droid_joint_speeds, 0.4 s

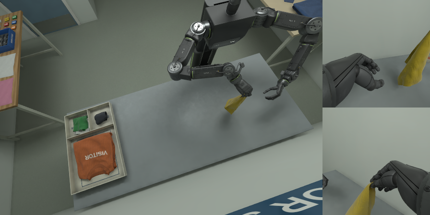R joints 80 46 -72 121 45 -54 75, 539 -33 380, 24 49 -84, 91 20 38, 0, tips 12 35 106, 19 43 106, 3 42 107, -11 38 102, -23 40 92. L joints 98 60 -138 95 39 27 102, 523 206 186, -8 -83 -56, -98 17 -10, 24, tips 13 -21 104, 18 -58 106, 3 -58 105, -10 -58 102, -23 -59 92. Torso joints 797. Base. Camera 805 -571 1187, -36 2 -93, 23 97 -7

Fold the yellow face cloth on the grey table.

[0.00, 0.00, 0.00, 0.00, 0.00, 0.00, 0.00, 1.00, 0.000, 0.000, 0.000, 0.000, 0.000, 0.000, 0.000, 0.000, 0.000, 0.000, 0.000, 0.000, 0.000, 0.000, 0.000, 0.00, 0.00, 0.00, 0.00, 0.00, 0.00, 0.00, 0.69, 0.000, 0.000, 0.000, 0.000, 0.000, 0.000, 0.000, 0.000, 0.000, 0.000, 0.000, 0.000, 0.000, 0.000, 0.000, 0.000, 0.000, 0.000, 0.000]
